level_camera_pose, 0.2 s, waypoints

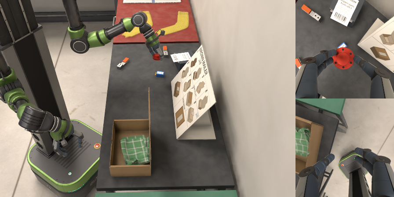R -326 999 701, 16 99 -6, -89 12 -43, 50, tips 0 -34 146, 12 33 147, -12 32 146. L 47 980 1311, 26 95 16, 54 -1 -84, 44, tips 0 29 144, 12 -28 146, -12 -35 147. Base. Camera 1151, -1 71 70, 100 1 0
R419750425516599494411512457050t500500500i500500500m500500500 L512745578526595516554499416044t500500500i500500500m500500500 B500500500

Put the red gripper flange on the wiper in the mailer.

R419750425516598494411512457050 L502745557533593514540499408029t500477492i500517495m500524494
